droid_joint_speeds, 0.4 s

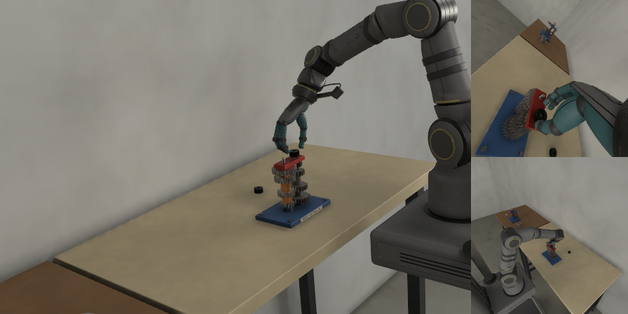R joints 19 9 14 108 39 59 -93, 449 64 166, -1 -1 -100, 37 93 -1, 31, tips 12 17 105, 20 61 106, 6 61 105. Torso joints 541. Base. Camera -443 1202 624, 66 -69 -31, -74 -66 -11

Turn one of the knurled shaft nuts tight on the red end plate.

[-0.19, 0.76, 0.21, -0.99, -0.76, 1.14, -1.14, 0.61, 0.000, 0.000, 0.000, 0.000, 0.000, 0.000, 0.000, 0.000, 0.000, 0.000, 0.000, 0.000, 0.000]
